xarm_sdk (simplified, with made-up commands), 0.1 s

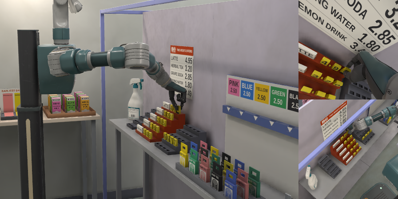R 601 10 157, 11 1 -99, 98 15 11, 0, tips 15 35 124, 17 55 126, 7 45 63, -10 42 56, -22 42 51. Base. Camera 218 -1996 519, 12 98 -16, 99 -12 0
arm.set_servo_cartesian([600.9, 10.5, 157.1, 173.6, 0.2, 98.6])
arm.set_gripper_position(0)
arm.move_thumb(15.3, 35.5, 124.4)
arm.move_index(16.7, 55.3, 125.5)
arm.move_middle(6.8, 44.9, 62.7)
arm.move_ring(-10.0, 42.2, 56.0)
arm.move_little(-22.0, 42.2, 51.0)
base.move(0.0, 0.0, 0.0)

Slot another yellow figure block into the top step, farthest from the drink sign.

arm.set_servo_cartesian([600.0, 10.7, 148.7, 173.5, 0.4, 98.7])
arm.move_thumb(17.0, 46.3, 121.3)
arm.move_index(17.9, 45.9, 122.5)
arm.move_middle(6.8, 44.9, 62.6)
arm.move_ring(-10.1, 42.4, 55.9)
arm.move_little(-21.3, 41.4, 51.6)
base.move(0.0, -0.2, 0.0)
